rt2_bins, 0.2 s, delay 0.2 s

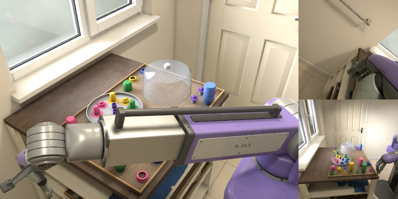R 518 486 282, 0 0 -100, 99 -16 0, 78, tips 15 1 122, 21 94 122, 4 94 123, -12 94 120, -28 94 102. Base. Camera 37 669 856, 47 -64 -61, -82 -57 -3

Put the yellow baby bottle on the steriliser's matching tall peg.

0 131 94 113 127 128 101 77 128 130 128 128 125 128 128 126 128 128 125 128 128 126 129 128 128 128
